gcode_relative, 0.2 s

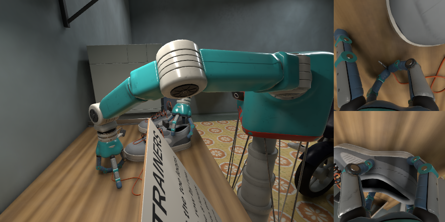R 372 196 62, 8 41 -91, -99 13 -3, 83, tips 0 -50 123, 56 0 123, 0 47 123, -56 0 123. L 546 420 -1, 0 1 -100, -66 -75 -1, 0, tips 0 7 111, 95 0 109, 0 -7 111, -93 0 111. Base. Camera 207 803 364, 31 -90 -30, -95 -32 -3

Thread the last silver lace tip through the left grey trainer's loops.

T1 G91 G1 X0.0 Y0.0 Z0.0 A0.0 B0.0 C0.0 S68.3
T2 G91 G1 X-0.2 Y0.0 Z4.1 A0.0 B0.0 C0.0 S0.5
T2 M100 (index) -1.2 0.0 1.1
T2 M100 (ring) 1.3 0.0 0.8
